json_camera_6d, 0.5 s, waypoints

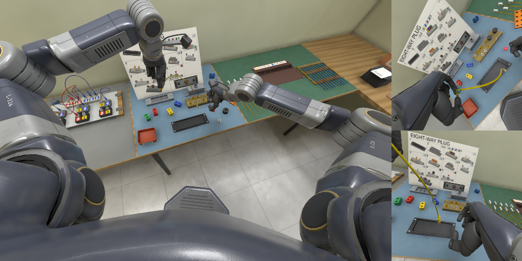R 60 -117 637, -40 53 75, -7 -83 55, 13, tips 17 27 107, 17 67 108, 7 43 74, -10 40 66, -21 39 60. L -137 -170 543, -9 80 59, 10 60 -79, 0, tips 18 -34 106, 20 -55 108, 7 -45 63, -10 -43 56, -22 -42 51. Base. Camera 665, 0 -49 -87
{"right": {"position": [0.060, -0.117, 0.637], "rotation": [-0.915, -0.162, -0.369, -0.075, -0.831, 0.552], "gripper": 0.013, "thumb": [0.017, 0.027, 0.107], "index": [0.017, 0.067, 0.108], "middle": [0.007, 0.043, 0.074], "ring": [-0.010, 0.040, 0.066], "little": [-0.021, 0.039, 0.060]}, "left": {"position": [-0.137, -0.170, 0.543], "rotation": [0.990, 0.013, 0.140, 0.104, 0.601, -0.792], "gripper": 0.000, "thumb": [0.018, -0.034, 0.106], "index": [0.020, -0.055, 0.108], "middle": [0.007, -0.045, 0.063], "ring": [-0.010, -0.043, 0.056], "little": [-0.022, -0.042, 0.051]}, "base": [0.000, 0.000, 0.000]}

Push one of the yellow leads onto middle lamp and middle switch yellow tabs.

{"right": {"position": [0.012, -0.116, 0.645], "rotation": [-0.932, -0.044, -0.359, -0.190, -0.785, 0.590], "gripper": 0.013, "thumb": [0.018, 0.027, 0.107], "index": [0.017, 0.067, 0.108], "middle": [0.007, 0.044, 0.073], "ring": [-0.010, 0.040, 0.066], "little": [-0.021, 0.039, 0.060]}, "left": {"position": [-0.137, -0.170, 0.543], "rotation": [0.990, 0.013, 0.139, 0.103, 0.601, -0.792], "gripper": 0.000, "thumb": [0.019, -0.041, 0.104], "index": [0.021, -0.047, 0.102], "middle": [0.007, -0.045, 0.063], "ring": [-0.010, -0.043, 0.056], "little": [-0.021, -0.041, 0.052]}, "base": [0.000, 0.000, 0.000]}
